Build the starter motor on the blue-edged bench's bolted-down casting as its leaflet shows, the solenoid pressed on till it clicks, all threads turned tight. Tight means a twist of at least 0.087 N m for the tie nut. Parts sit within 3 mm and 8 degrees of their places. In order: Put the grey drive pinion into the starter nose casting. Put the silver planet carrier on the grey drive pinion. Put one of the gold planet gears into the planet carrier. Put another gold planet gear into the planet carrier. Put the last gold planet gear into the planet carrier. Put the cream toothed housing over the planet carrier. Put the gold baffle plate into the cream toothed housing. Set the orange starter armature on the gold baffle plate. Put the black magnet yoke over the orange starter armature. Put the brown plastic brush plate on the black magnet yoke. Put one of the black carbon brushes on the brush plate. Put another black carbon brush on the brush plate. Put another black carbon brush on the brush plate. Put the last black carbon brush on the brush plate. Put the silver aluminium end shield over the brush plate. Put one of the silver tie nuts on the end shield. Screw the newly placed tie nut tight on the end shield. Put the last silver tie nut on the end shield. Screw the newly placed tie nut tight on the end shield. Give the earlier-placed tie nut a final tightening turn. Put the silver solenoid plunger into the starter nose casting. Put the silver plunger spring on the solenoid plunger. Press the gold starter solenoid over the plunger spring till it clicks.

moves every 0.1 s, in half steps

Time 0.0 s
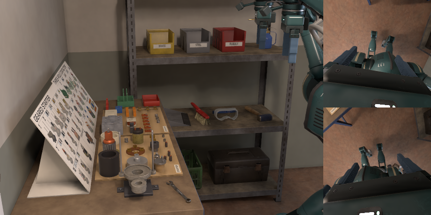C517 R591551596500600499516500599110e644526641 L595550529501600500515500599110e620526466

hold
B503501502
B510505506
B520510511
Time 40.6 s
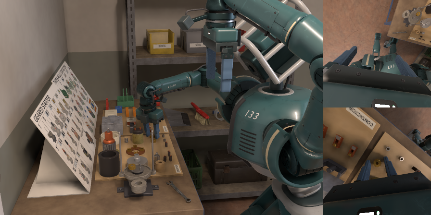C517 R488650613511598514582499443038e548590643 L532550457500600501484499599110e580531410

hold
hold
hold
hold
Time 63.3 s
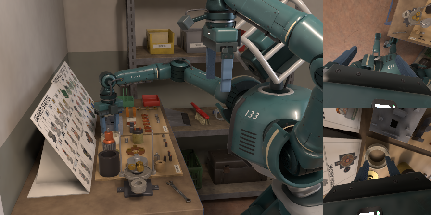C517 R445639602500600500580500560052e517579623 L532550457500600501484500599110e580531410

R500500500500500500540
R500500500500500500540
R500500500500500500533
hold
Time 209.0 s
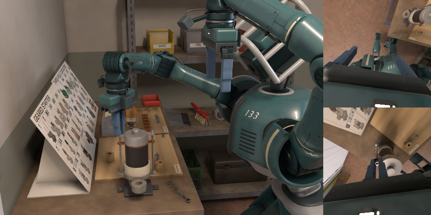C517 R467603509501600499565500576009e499563576 L532550457500600501484500599110e580531410

R500500500502578500500e506484496
R500500500500554500500
R500500500500538500500
R500500500500534500500
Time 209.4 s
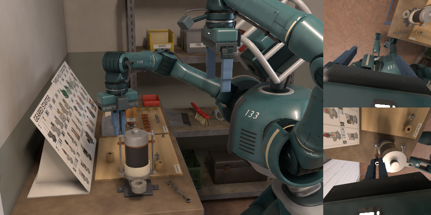C517 R467603509501600500589499545009e500561576 L532550457500600501484500599110e580531410

R500500500500534500500
R500500500500540500500
R500500500500564500500
R500500500500590500500
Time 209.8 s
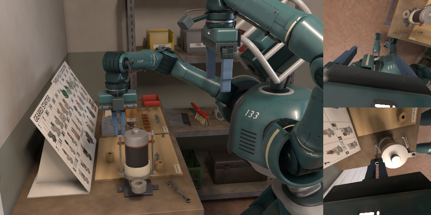C517 R467603509501600500600499507009e500560576 L532550457500600501484499599110e580531410

R500500500500604500500e510478496
R500500500502608500500
R500500500502608500500
R500500500500602500500
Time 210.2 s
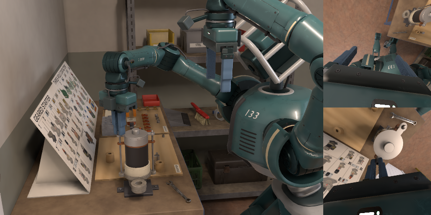C517 R467603509501600500576499435009e502556575 L532550457500600501484499599110e580531410

R500500500500576500500
R500500500500552500500
R500500500502538500500
R500502500502536500500
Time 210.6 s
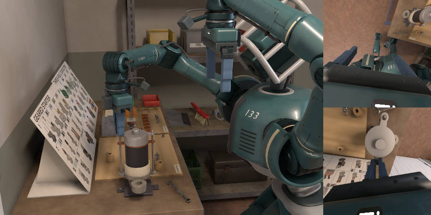C517 R467603509501600500545499411009e503554575 L532550457500600501484499599110e580531410

R500502500500534500500e506488496
R500502500500540500500
R500502500500564500500
R500502500500590500500
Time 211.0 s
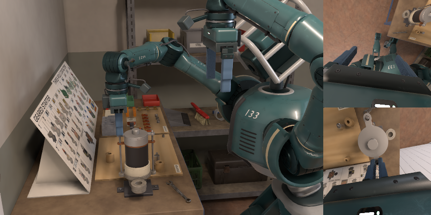C517 R467603509501600499507499400009e505552575 L532550457500600501484500599110e580531410

R500502500502604500500
R500502500502606500500
R500502500502606500500e516476488
R500502500500606500500
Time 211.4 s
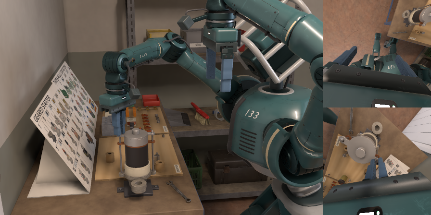C517 R467603509501600500435501424009e508547573 L532550457500600501484500599110e580531410

R500502500500608500500
R500502500502606498500
R500502500502608498500
R500502500502600500500
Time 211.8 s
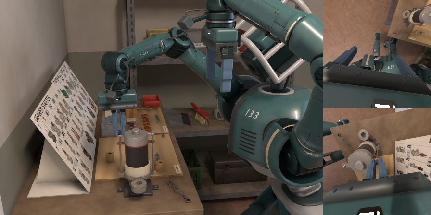C517 R467603509501600499400501492009e511543570 L532550457500600501484500599110e580531410

R500502500502562500500
R502502500500524500500
hold
hold
R500500500500500500500
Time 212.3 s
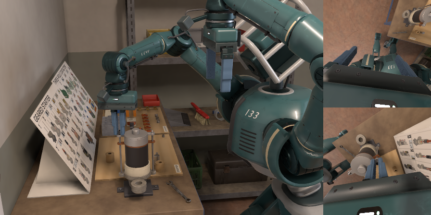C517 R467603509501600499401501512009e512542569 L532550457500600501484499599110e580531410

hold
hold
hold
R500500500500482498508
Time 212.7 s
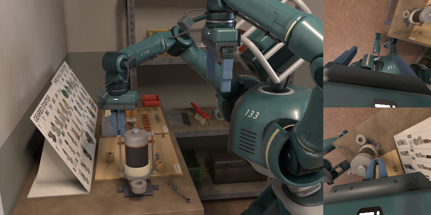C517 R467603509501600500401501511009e512542569 L532550457500600501484499599110e580531410

R502502500500462498500
R500502500500432500500
R500500500500408500500
R500500500500396500500
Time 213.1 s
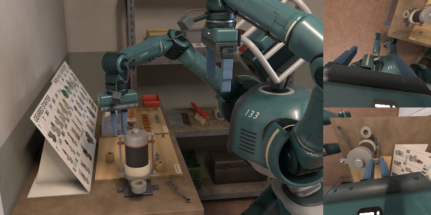C517 R467604509502600500410502457017e510545571 L532550457500600501484499599110e580531410

R498500500498394500500
R500500500498394500500
R500500500498394500500
R500500500500394500500e490516506
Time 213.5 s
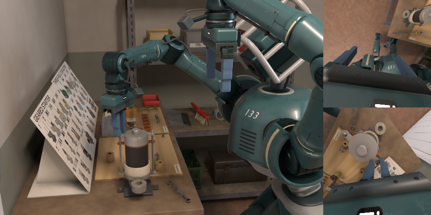C517 R467604509502600500466500406017e506550574 L532550457500600501484499599110e580531410

R500500500500392500500
R500498500500394500500
R500500500498394500500
R500500500498394500500
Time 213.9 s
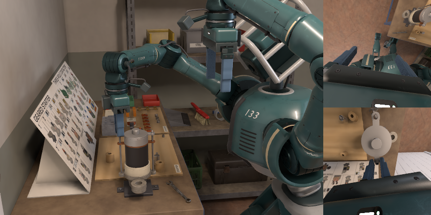C517 R467604509501600500542499409017e504554575 L532550457500600501484499599110e580531410

R500500500498392500500
R498500500500392500500e492514502
R498500500500392500500
R500500500500394500500
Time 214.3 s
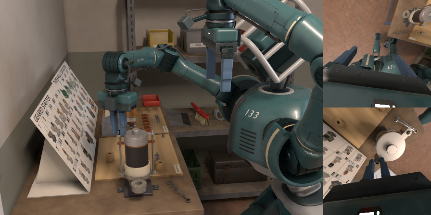C517 R467603509501600500594499466017e502557575 L532550457500600501484499599110e580530410

R500500500498394500500
R500500500498394500500
R500500500500394500500
R500500500500394500500
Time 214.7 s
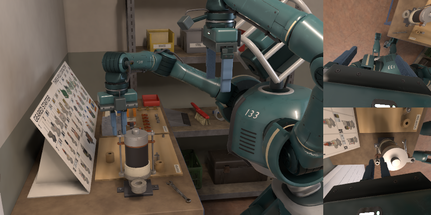C517 R467603509501600500591499542017e500561576 L532550457500600501484499599110e580530410

R500500500500394500500e496510500
R500500500500392500500
R500498500500394500500
R500500500500394500500
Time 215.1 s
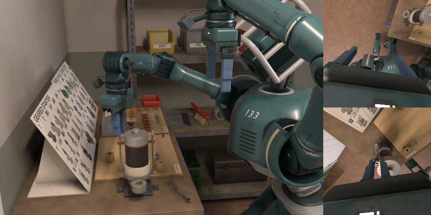C517 R467603509501600500535500594017e498564576 L532550457500600501484499599110e580531410

R500500500500392500500
R500500500500392500500
R500500500500400500500
R500500500500438500500
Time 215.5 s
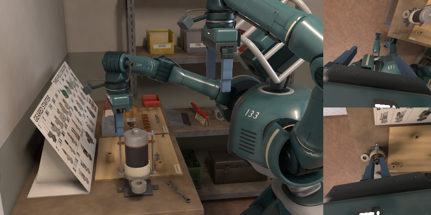C517 R467603509501600500464500593017e497567576 L532550457500600501484499599110e580530410

R500500500500476500500
hold
hold
R500500500500516500490e502494500
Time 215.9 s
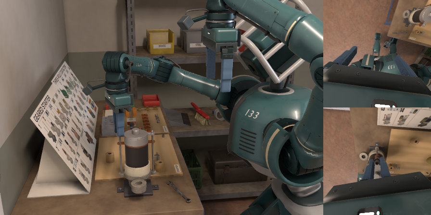C517 R467603509501600500461501592017e497568576 L532550457500600501484500599110e580530410

R500500500500536500500
R500500500500566500500
R500500500500592500500
R500500500500604500500e508480502
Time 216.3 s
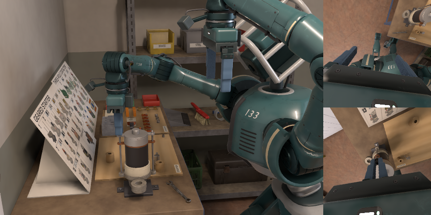C517 R467603509501600500513500599009e498566576 L532550457500600501484500599110e580531410

R500500500500606500497
R500500500500606500500
R500500500500606500500
R500500500500606500500
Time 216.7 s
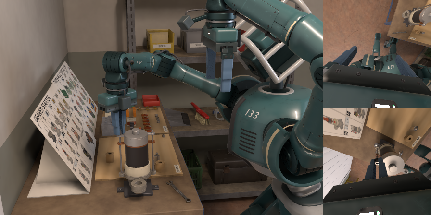C517 R467603509501600500579499562009e499563576 L532550457500600501484500599110e580530410

R500500500500606500500
R500500498500608500500e508482498
R500500498500608500500
R500500498500606500500
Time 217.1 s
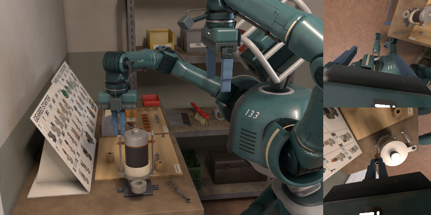C517 R467603509501600500599499488009e501559576 L532550457500600501484500599110e580530410

R500502498500606500500
R500502498502608500500e510480494
R500502498502606500500
R500502498500606500500
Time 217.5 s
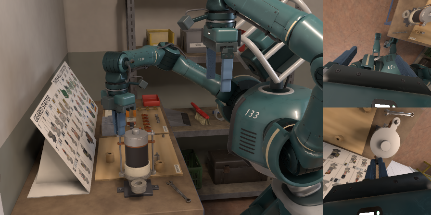C517 R467603509501600500562499422009e502556575 L532550457500600501484500599110e580530410

R498502498500606500500
R498502498500608500500e514478494
R498502500502608500500
R500502500502606500500
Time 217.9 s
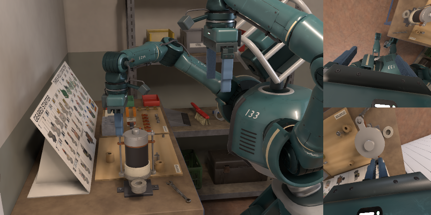C517 R467603509502600500488500401009e505552574 L532550457500600501484499599110e580531410

R500502500500606500500
R500502500500606500500
R500502500502602500500
R500502500502578500500e514480488
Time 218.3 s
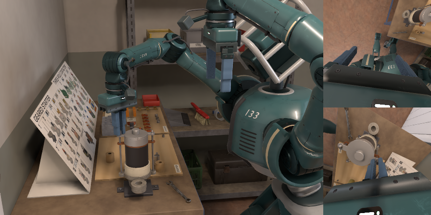C517 R467603509501600500424501435009e507548573 L532550457500600501484500599110e580531410

R500502500502552500500
R500502500500538500500
R500502500500536500500
R500502500500534500500
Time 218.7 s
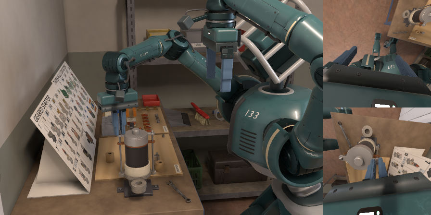C517 R467603509501600499408501460009e509545572 L532550457500600501484500599110e580531410

R500502500502538500500
R500502500502564498500
R500502500502584498500
R500502500500562500500
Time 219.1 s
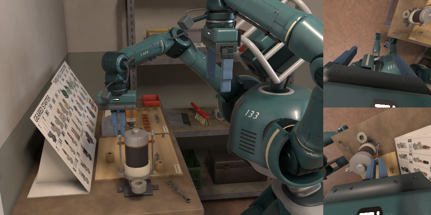C517 R467603509501600500400501506009e511543570 L532550457500600501484500599110e580531410

hold
hold
hold
R502502500500484500508
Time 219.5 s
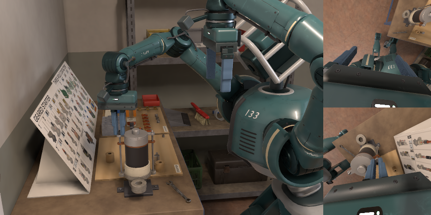C517 R467603509501600500400501510009e512542570 L532550457500600501484500599110e580531410

R502502500500464500500
R500500500500432500500
R498500500500406500500
R498500502500396500500
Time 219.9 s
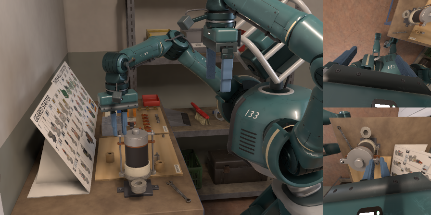C517 R467604509501600500410501457017e509545571 L532550457500600501484499599110e580531410

R500500502500394500500e486518510
R500498500500394500500
R500498500498392500500
R498500500498392500500
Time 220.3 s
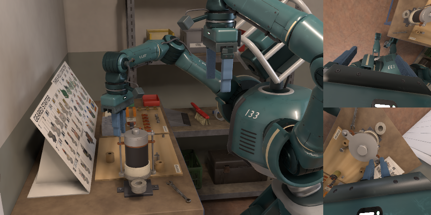C517 R467603509501600499466500406017e506550574 L532550457500600501484499599110e580531410

R500502500500394500500
R500500500500394500500
R500498500500392500500e490516504
R500500500500394500500
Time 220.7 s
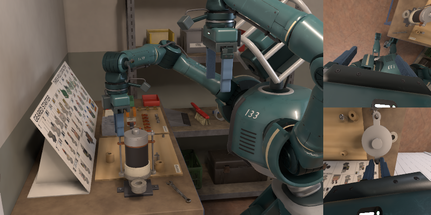C517 R467603509501600500543500410017e503554575 L532550457500600501484500599110e580531410

R500500500500394500500
R500500500498394500500
R500500500498394500500
R500500500500394500500e494512500
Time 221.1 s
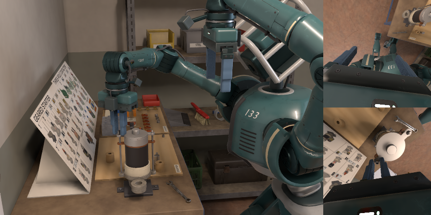C517 R467603509501600499594499466017e501558576 L532550457500600501484500599110e580530410

R500500500500392500500
R500500500500392500500
R500500500500394500500
R498500500500394500500
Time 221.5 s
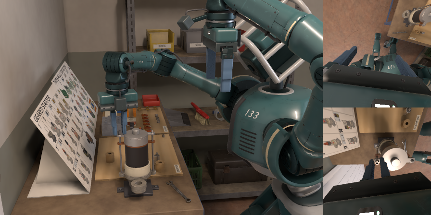C517 R467603509501600500591499542017e500561576 L532550457500600501484499599110e580531410

R500500500500394500500
R500500500500392500500e496510500
R500500500500394500500
R500500500500392500500
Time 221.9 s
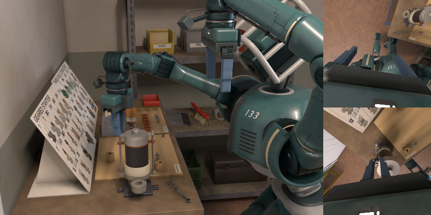C517 R467603509501600500535500594017e498564576 L532550457500600501484499599110e580531410

R500500500500392498500
R500500500500394498500
R500500500500402500500
R500500500500436500500
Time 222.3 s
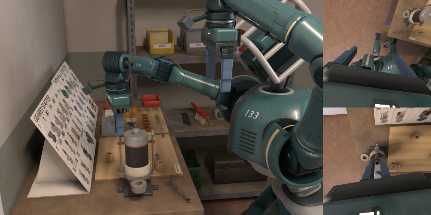C517 R467603509501600500463500593017e497567575 L532550457500600501484499599110e580531410

hold
R500500500500496500500
R500500500
hold
R500500500500504500490
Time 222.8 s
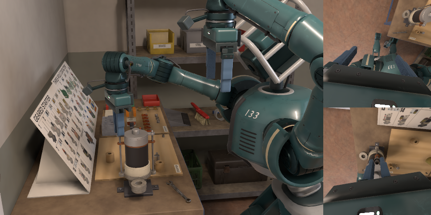C517 R467603509501600500459501591017e497568575 L532550457500600501484500599110e580531410

R500500500500516500500
R500500500500534500500
R500500500500564500500e506486504
R500500500500592500500
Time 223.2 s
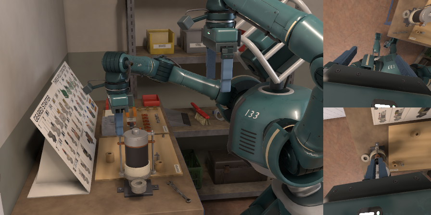C517 R467603509501600500483500599009e497567576 L532550457500600501484500599110e580531410

R500500500500606500497
R500500500500608500500
R500500500502608500500
R500500500502606500500
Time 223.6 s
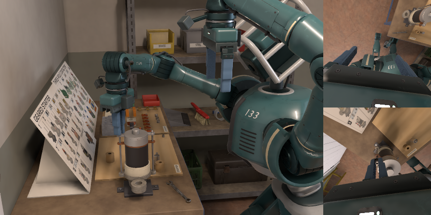C517 R467603509502600500558499582009e498564576 L532550457500600501484500599110e580531410

R500500500500606500500e508482500
R500500500500608500500
R500500500500608500500
R500500500502608500500
